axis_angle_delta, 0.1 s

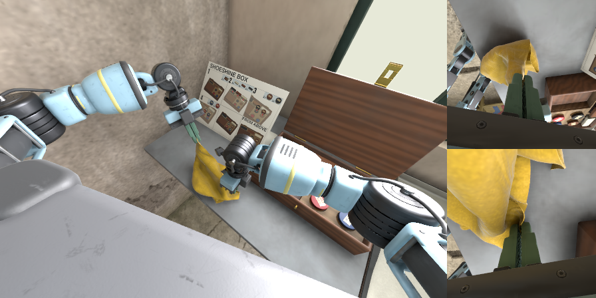R 428 84 15, -3 2 -100, 96 -29 -3, 3. L 496 248 150, -11 -36 -92, 75 -64 16, 2. Base. Head 20 50. Camera 158 26 562, 60 22 -77, 34 -94 0

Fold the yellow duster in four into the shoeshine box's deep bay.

right position: 0.1 -0.2 -0.5; rotation: -0.97 -0.24 0.10 0.5; gripper: 0.0
left position: 0.1 0.0 0.0; rotation: 0.13 0.57 0.81 0.1; gripper: 0.0
base: 0.0 0.0 0.0
